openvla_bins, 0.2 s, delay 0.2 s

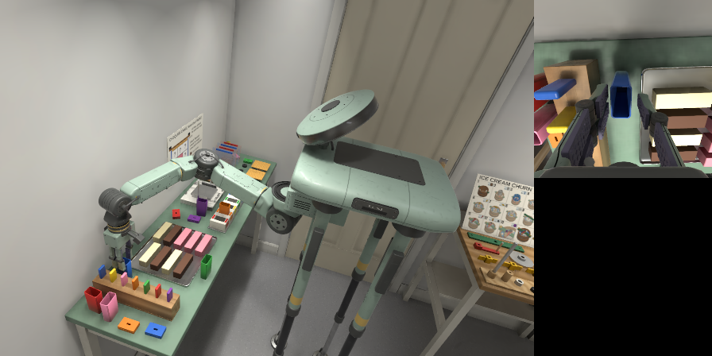R -487 277 1053, -14 83 53, 31 -47 83, 38. Base. Camera 947, 14 -84 -53

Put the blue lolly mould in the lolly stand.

128 128 128 128 128 128 45 128 128 128
